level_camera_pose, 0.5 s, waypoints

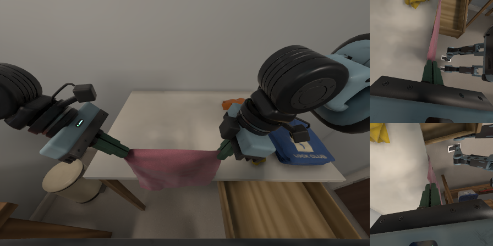R 95 281 163, -26 97 2, 0 2 -100, 2. L -155 266 161, 57 82 1, -2 2 -100, 2. Base. Head 0 46. Camera 1291, 0 72 70, 100 0 0
R524570291474597502500502400002 L461567290557582501498502400002 B500500500 E500500

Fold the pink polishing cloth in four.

R524581304474597497500497400000 L461578305557582496497497400000
